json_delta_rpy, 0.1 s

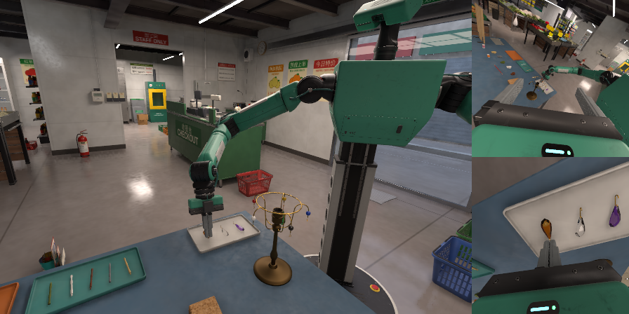R 490 -526 30, 26 21 -94, -62 79 1, 1. L 591 110 564, -10 -96 -25, -97 3 25, 110. Camera 1097 -253 496, -92 -28 -28, -30 95 3

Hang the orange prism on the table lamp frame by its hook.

{"right": {"position": {"x": -1.3, "y": -1.7, "z": 0.2}, "rotation": {"roll": 2.9, "pitch": -3.7, "yaw": -0.3}, "grip": 0.00}}
